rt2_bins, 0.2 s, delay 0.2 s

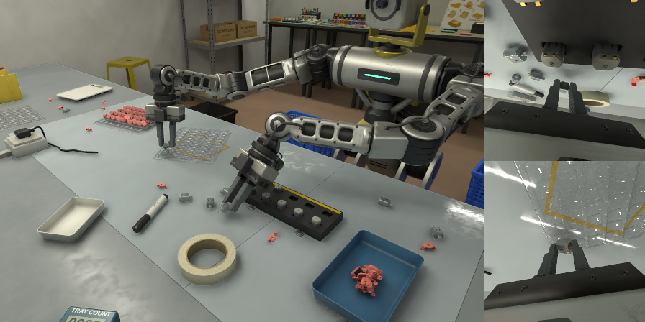R 520 -471 40, 15 9 -98, -50 86 0, 27. L 610 -96 33, 62 -17 -77, 26 97 0, 18. Base. Camera 1046 352 486, -64 -60 -48, -68 73 -2

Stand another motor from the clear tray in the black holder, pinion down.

0 137 163 133 125 123 146 255 117 134 137 167 121 86 254 128 128 128
